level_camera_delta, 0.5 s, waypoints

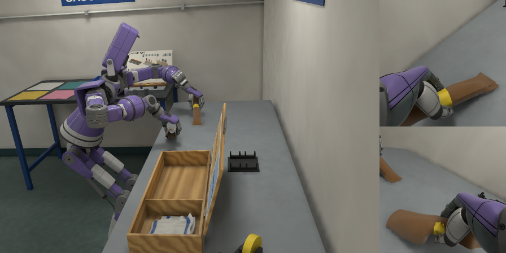R -134 700 1706, 1 98 19, 100 -2 1, 29, tips 13 20 125, 21 65 127, 3 62 127, -12 58 121. L 0 699 2091, 0 100 0, -99 0 12, 29, tips 18 -20 125, 20 -67 126, 3 -62 126, -13 -59 120. Base. Camera 1628, -2 37 93, 100 6 0

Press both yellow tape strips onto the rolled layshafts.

R499504500495500500485t505540486i499475490m501487494r500497499 L499506500500500500486t501462487i500522492m502514494r500503500 B500500500
